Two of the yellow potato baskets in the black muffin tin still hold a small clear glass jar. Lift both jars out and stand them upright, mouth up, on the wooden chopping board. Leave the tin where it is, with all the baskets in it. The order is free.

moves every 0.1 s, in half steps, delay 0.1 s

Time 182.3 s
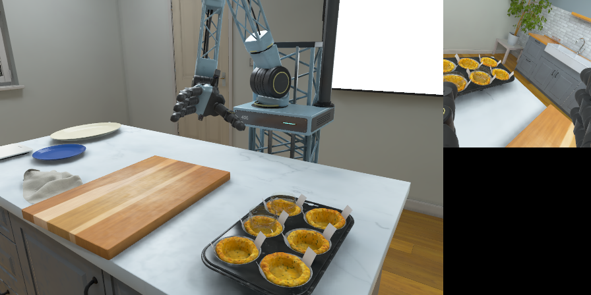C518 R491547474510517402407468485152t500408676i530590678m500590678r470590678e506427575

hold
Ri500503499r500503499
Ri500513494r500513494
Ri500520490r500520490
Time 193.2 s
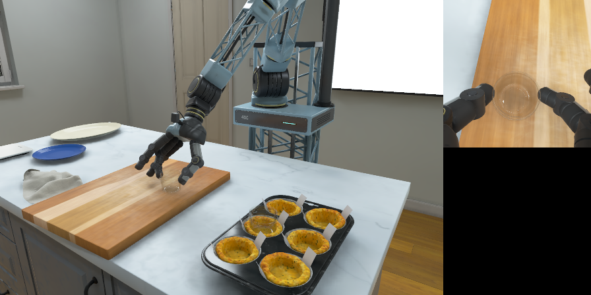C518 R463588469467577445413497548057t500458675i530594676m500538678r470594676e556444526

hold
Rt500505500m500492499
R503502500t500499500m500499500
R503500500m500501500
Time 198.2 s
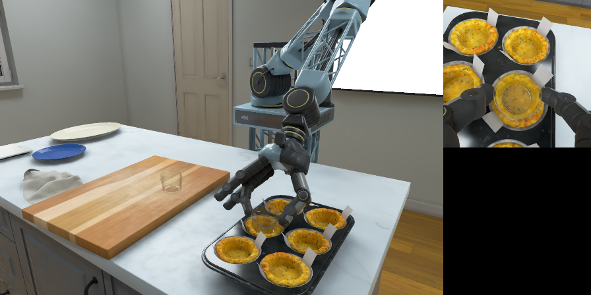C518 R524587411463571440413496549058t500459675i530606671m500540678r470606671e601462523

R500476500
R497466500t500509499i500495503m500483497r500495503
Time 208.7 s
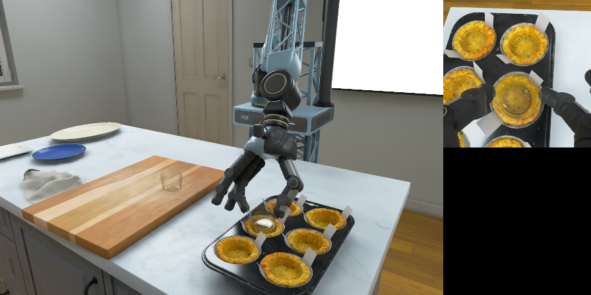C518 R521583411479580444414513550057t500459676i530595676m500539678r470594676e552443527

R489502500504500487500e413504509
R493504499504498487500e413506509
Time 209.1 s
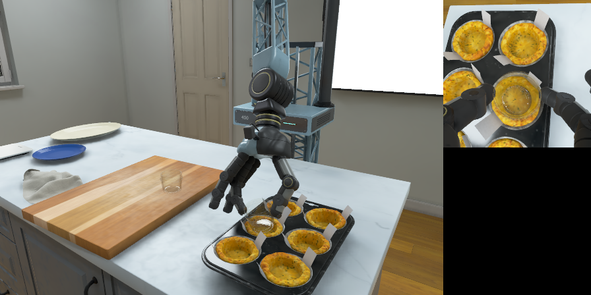C518 R519583410485583446416518550057t500459676i530595676m500539678r470594676e534443529

R494504500501500490500
hold
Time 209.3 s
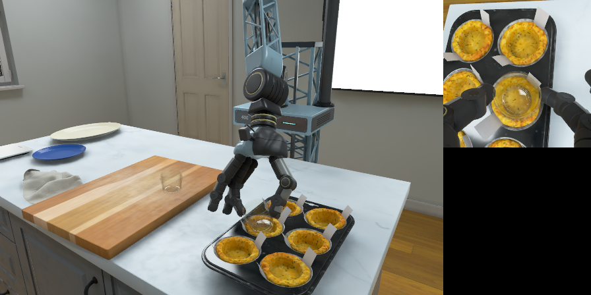C518 R519584410489584447416521550057t500459676i530595676m500539678r470594676e525444530

R511502502
R519502504
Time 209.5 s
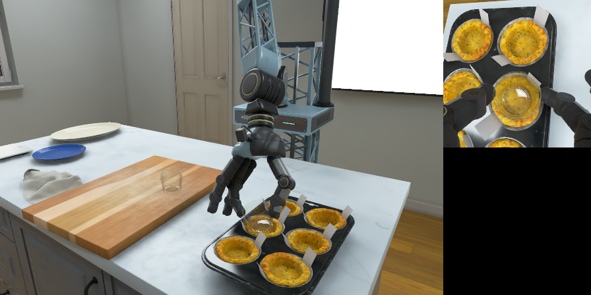C518 R518584410492584447417524550057t500459676i530595676m500539678r470594676e523445530

R516500504
hold
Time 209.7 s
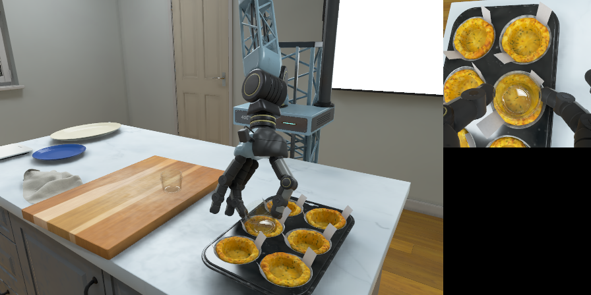C518 R520584410492584447417524550057t500459676i530595676m500539678r470594676e525445530

hold
hold
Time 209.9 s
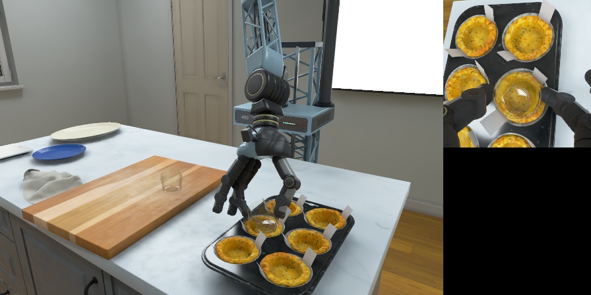C518 R521584410492584447417524550057t500459676i530595676m500539678r470594676e526444530

hold
R503498500499500504500
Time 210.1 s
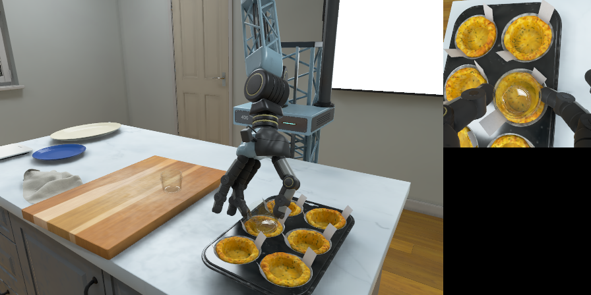C518 R521584410492584447417524550057t500459676i530595676m500539678r470594676e525444530

R504494501499500510500
R510492501498500514500
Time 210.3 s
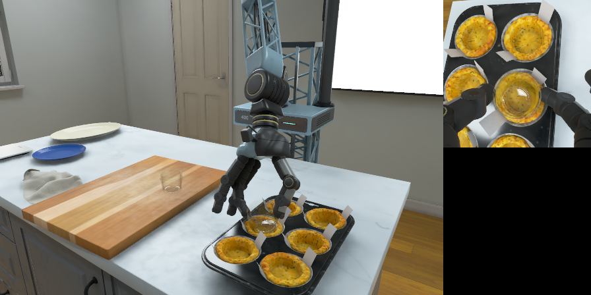C518 R521584410491584447417523550057t500459676i530595676m500539678r470594676e527444530

R509490502496500513500
R506492503496500513500
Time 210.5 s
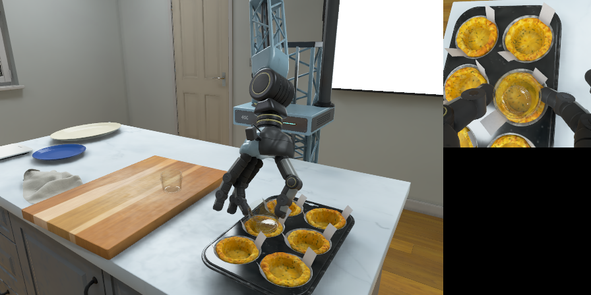C518 R522584411487583446415519550057t500459676i530595676m500539678r470594676e535443529

R503494503496502513500
R506494503496502513500
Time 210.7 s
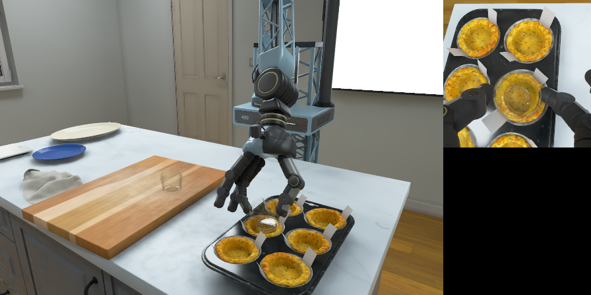C518 R522583411485582445415517550057t500459676i530595676m500539678r470594676e543442529

R507496501498500511500
R504496501498500511500
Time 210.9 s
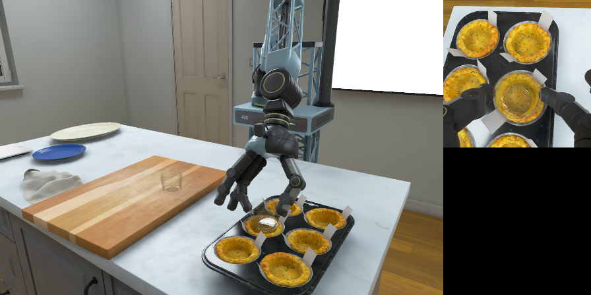C518 R523583411480580444414513550057t500459676i530595676m500539678r470594676e553442528

R501496501498502511500
R508494500496500513500
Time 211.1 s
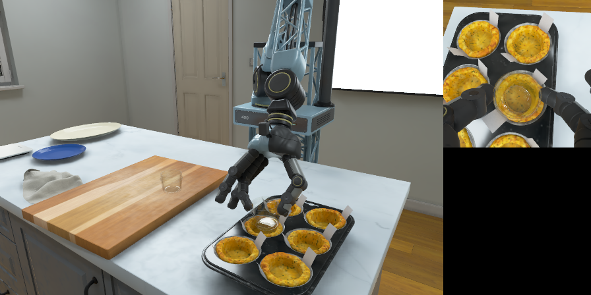C518 R523582411477579443414510549057t500459676i530595676m500539678r470594676e561443527

R506496503498500514500
R504494501498502514500
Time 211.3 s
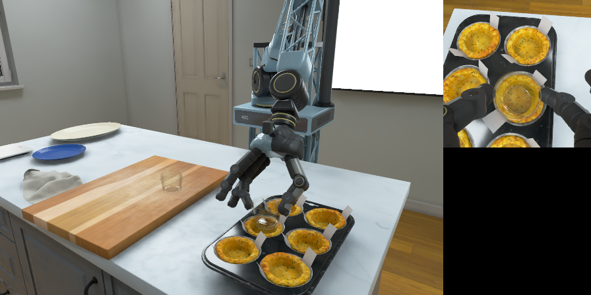C518 R523582411474577442413507549057t500459676i530595676m500539678r470594676e571445527

R504494501495502514500
R504494501495500514500
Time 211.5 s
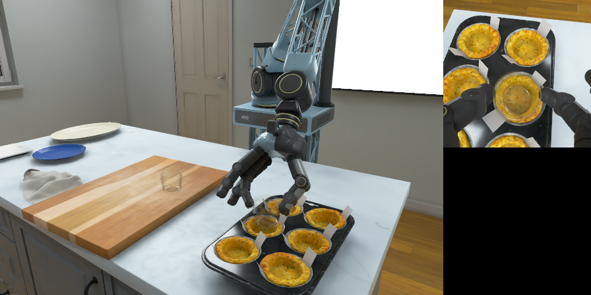C518 R524581411471576442413504549057t500459676i530595676m500539678r470594676e580448527

R507492501495500514500
R503492500
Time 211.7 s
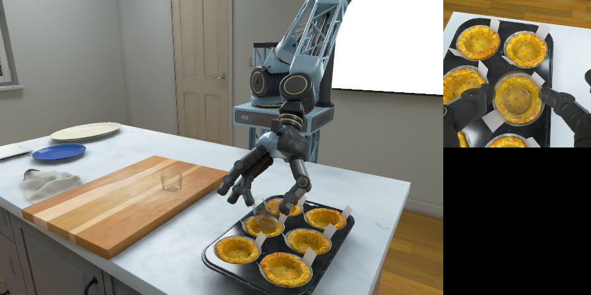C518 R524581412467574441413501549057t500459676i530595676m500539678r470594676e591452527

R500496500499500504500
R497500500500502503500
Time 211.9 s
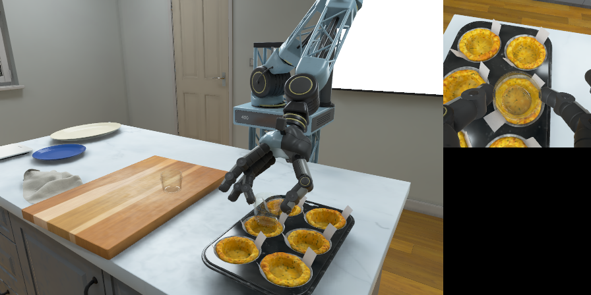C518 R525580411464571439413498549057t500459676i530595676m500539678r470594676e598455527

hold
hold
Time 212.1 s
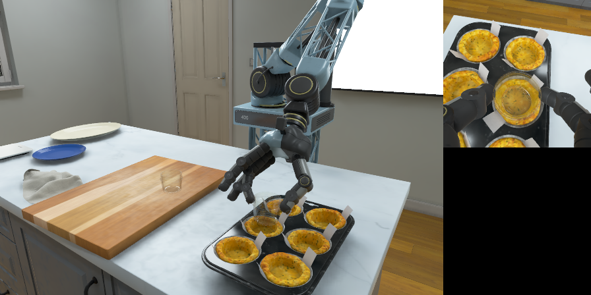C518 R524580411463571440413497549057t500459676i530595676m500539678r470594676e599456527

R494482503
R485464505t500515497m500475493
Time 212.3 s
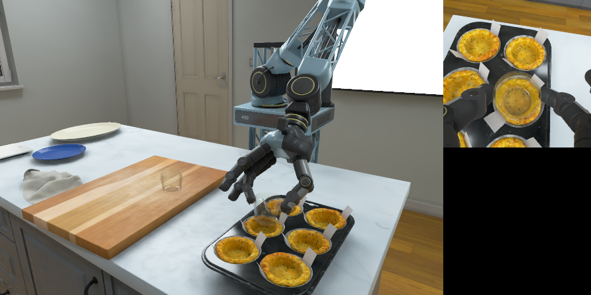C518 R525580411463570440413496550057t500459676i530595676m500539678r470594676e599456527

R458454516t500513497m500477494
R432458527t500512498m500478495
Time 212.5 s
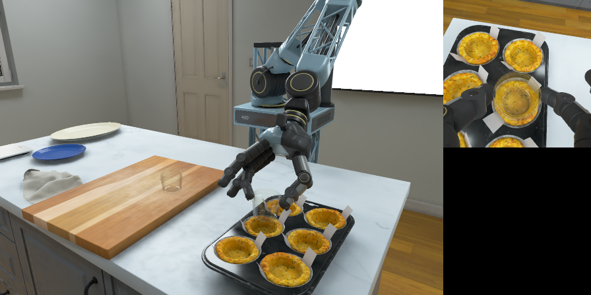C518 R524578411462570440413496550057t500459676i530595676m500539678r470594676e596452529

R412470533m500479495
R405484538t500511498m500480495e460488499
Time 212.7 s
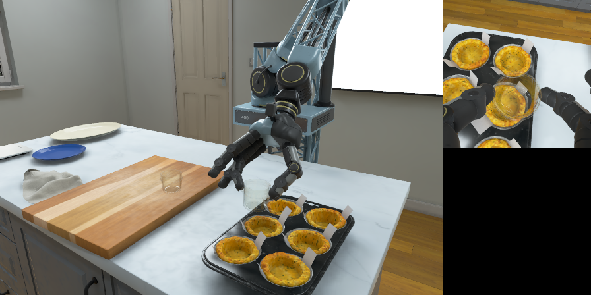C518 R519573413462570440413496550057t500459676i530595676m500539678r470594676e591448531

R401498539m500481495e467500489
R400502538e468504481
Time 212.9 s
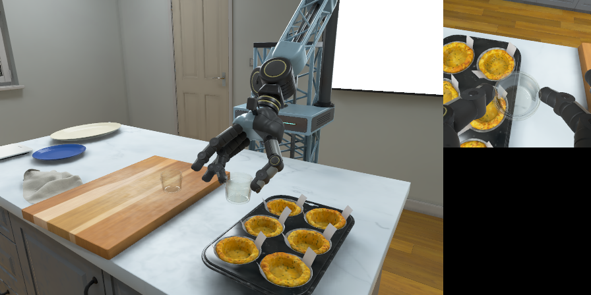C518 R509570417463570440413496550057t500459676i530595676m500539678r470594676e586447531

R400500538t500511498m500482496
R401502539
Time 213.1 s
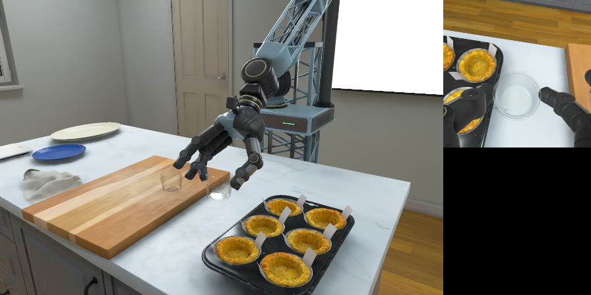C518 R496570422463570440413497550057t500459676i530595676m500539678r470594676e583447529

R401502539t500510498
R402502538
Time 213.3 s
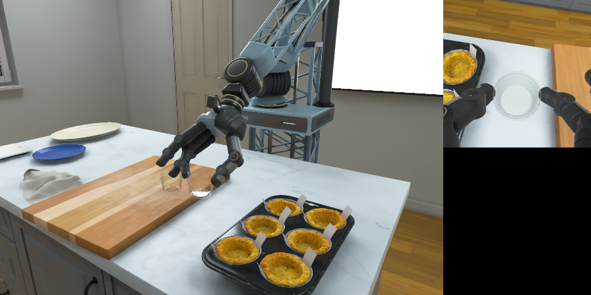C518 R485570426463571440413497550057t500459676i530595676m500539678r470594676e579448526

R401502539
R401504539
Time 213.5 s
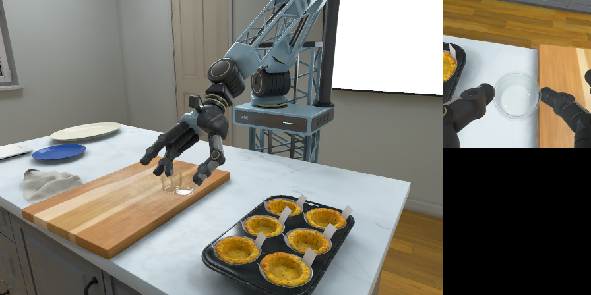C518 R475571430463571440413497550057t500458676i530595676m500539678r470594676e574449524

R402514538
R405526535
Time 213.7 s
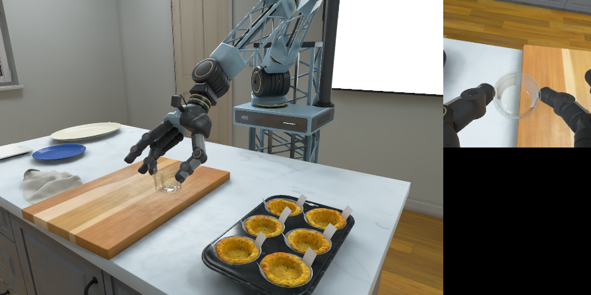C518 R464571434463571440413497550057t500458676i530595676m500539678r470594676e568450522

R420546530
R437562524
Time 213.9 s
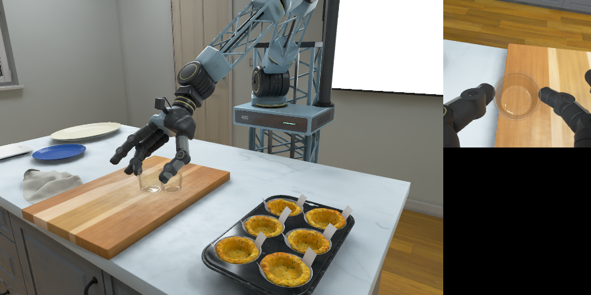C518 R454574438463571440413497550057t500458676i530595676m500539678r470594676e562453518

R465562514
R487552505499500501500
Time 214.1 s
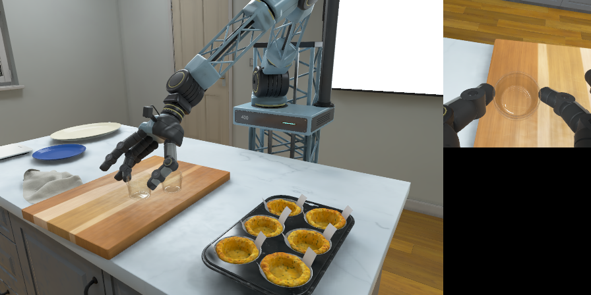C518 R447581440463571440413497549057t500458676i530595676m500539678r470595676e558459512

R500534503
R501520501
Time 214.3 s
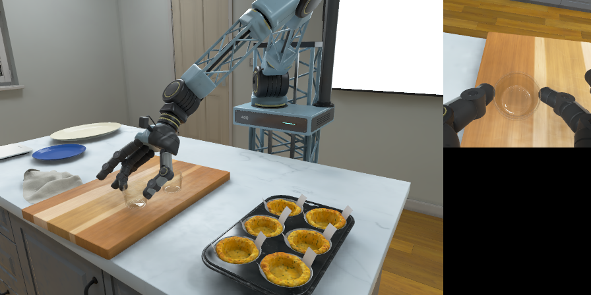C518 R445585441463571440413497549057t500458676i530595676m500539678r470595676e557464508

R500510500
hold
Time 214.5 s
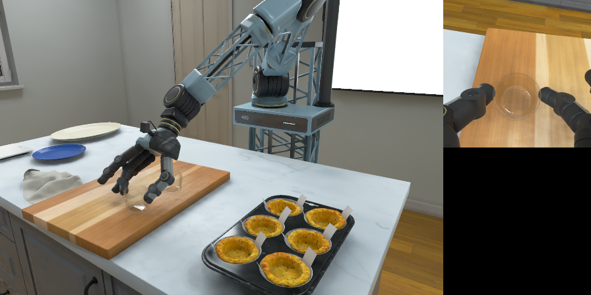C518 R445588441463570439413497549057t500459676i530595676m500539678r470595676e557466507

hold
R503504500t500505499m500491498
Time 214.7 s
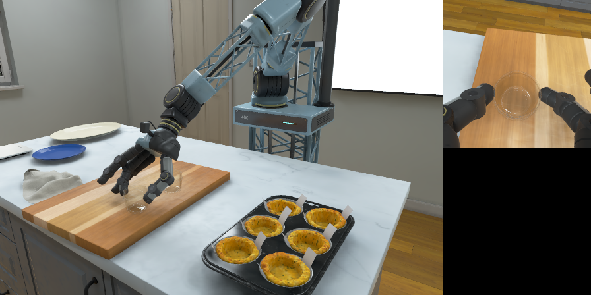C518 R445589441463570439413497550057t500459676i530595676m500539678r470595676e557466507

R503502500t500499500m500499500
R503500500m500501500
R503496500t500499500
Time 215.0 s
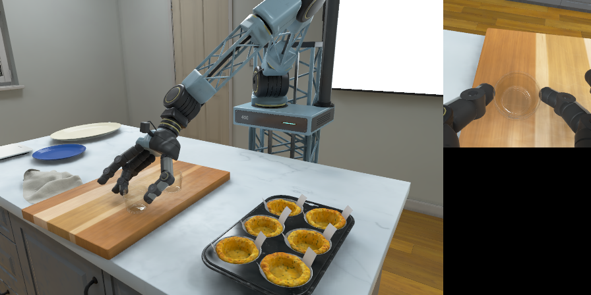C518 R445589441463570439413497550058t500458676i530595676m500540678r470595676e557466507

R504480504t500499500
R506458511t500498500i500502499m500501500r500502499e509466525
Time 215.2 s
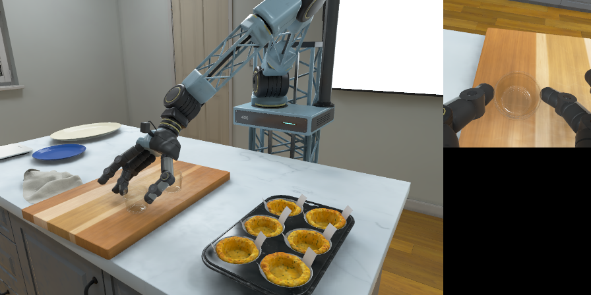C518 R446589441463570439413497550061t500457676i530595676m500541678r470595676e557465507

R514434526t500495500i500504498m500504500r500504498e515442546
R523418543t500492500i500515492m500508500r500516492e517422567
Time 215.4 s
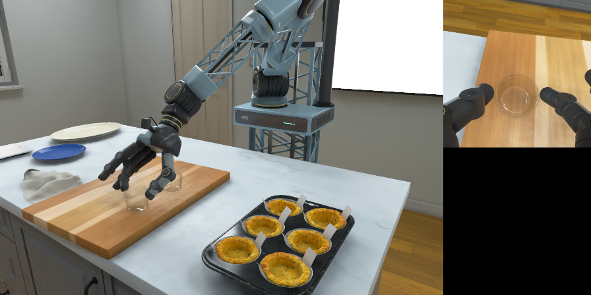C518 R446585442463570439413497550061t500457676i530595676m500541678r470595676e558462510

R533418555t500489500i500517491m500510500r500520489e520416581
R535428559t500488500i500516490m500511500r500516490e520422581
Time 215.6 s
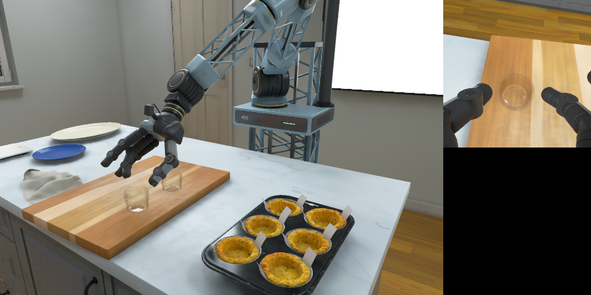C518 R449576446463570439413497549068t500453676i530600673m500545678r470600673e560454516

R530448550t500490500i500515490m500510500r500514490e515438569
R520464535501500499500i500512491r500510492e509458549
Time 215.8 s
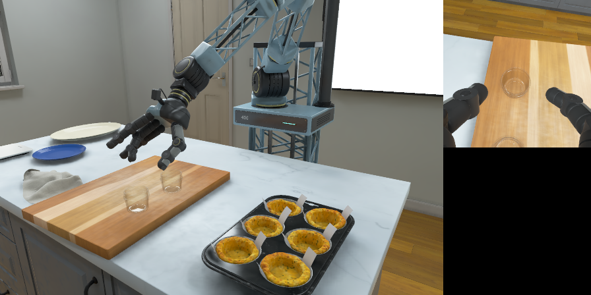C518 R453568452462570439413496550081t500447676i530612667m500551678r470613666e563446525

R509482517r500508494e502478527
Ri500504497
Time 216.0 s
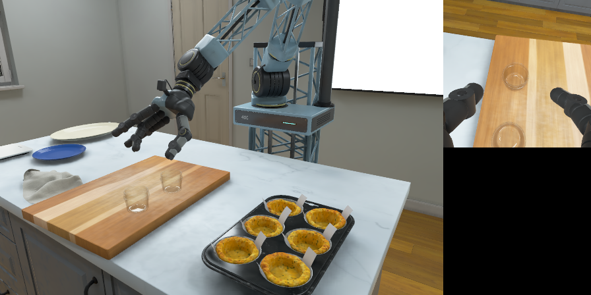C518 R455564456463570439413497550091t500442676i530621661m500556678r470620661e564441531

Rr500502498
hold
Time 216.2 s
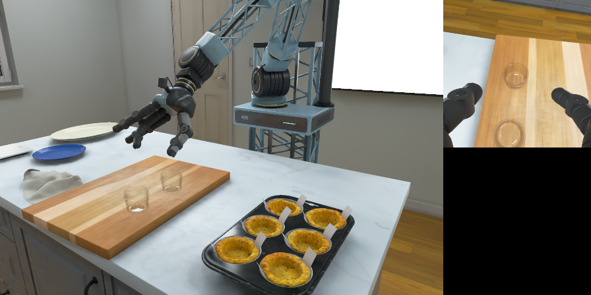C518 R455563457463570440413497550093t500441676i530624658m500557678r470624658e564440532

Ri500502498
Ri500502498r500504496
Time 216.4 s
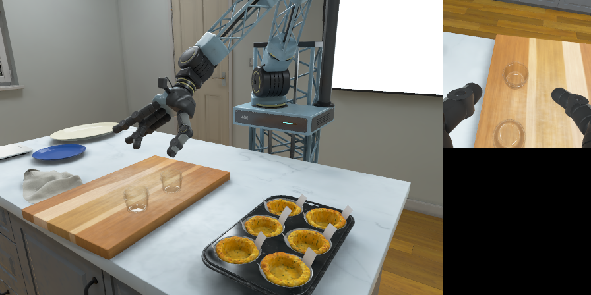C518 R455563457463570440413497550093t500441676i530623658m500557678r470623658e564440532

Rr500505496
hold
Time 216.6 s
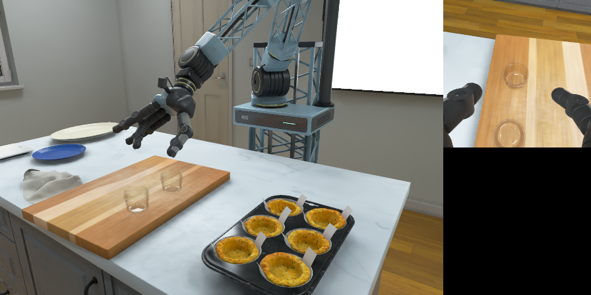C518 R455563457463571440413497550093t500441676i530623659m500557678r470621660e564440532

Ri500503497r500503497
hold
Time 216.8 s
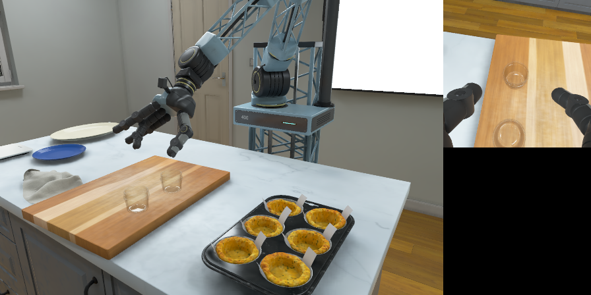C518 R455563457463571440413497550093t500441676i530622659m500557678r470624658e564440532

hold
hold
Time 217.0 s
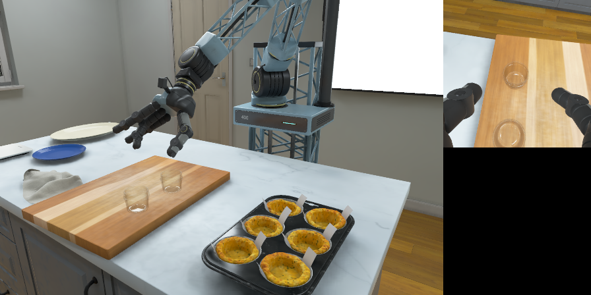C518 R455563457463571440413497550093t500441676i530622659m500557678r470625657e564440532

hold
hold
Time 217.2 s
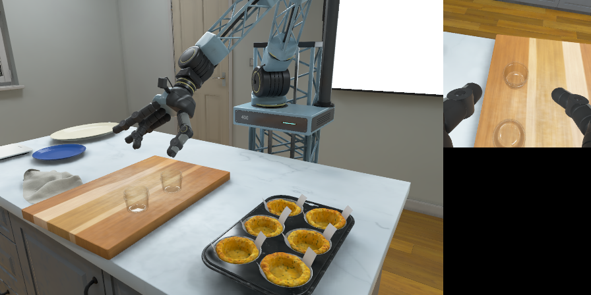C518 R455563457463571440413497550093t500441676i530622659m500557678r470625657e564440532

hold
hold
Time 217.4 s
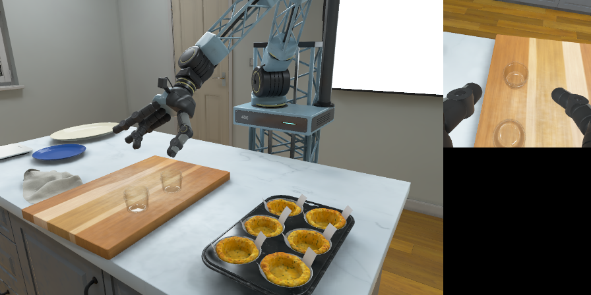C518 R455563457463571440413497550093t500441676i530622659m500557678r470625657e564440532

hold
hold
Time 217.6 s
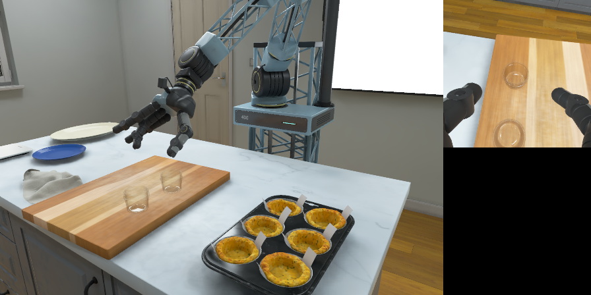C518 R455563457463571440413497550093t500441676i530622659m500557678r470625657e564440532

done
